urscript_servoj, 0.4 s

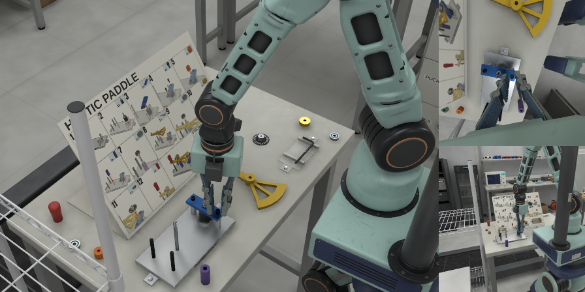R joints -40 18 -17 138 12 26 -99, 322 128 87, 0 0 -100, -93 -37 0, 17. Torso joints 378. Base. Camera -88 796 1008, 38 -62 -69, -86 -52 0
servoj([-0.6939, 0.3056, -0.3024, 2.4031, 0.2009, 0.4529, -1.7296])
rq_move(224)
set_torso([0.378])
set_base([0.000, 0.000, 0.0000])

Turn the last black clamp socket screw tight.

servoj([-0.4866, 0.2959, -0.0797, 2.4040, 0.0514, 0.4405, -2.3984])
rq_move(255)
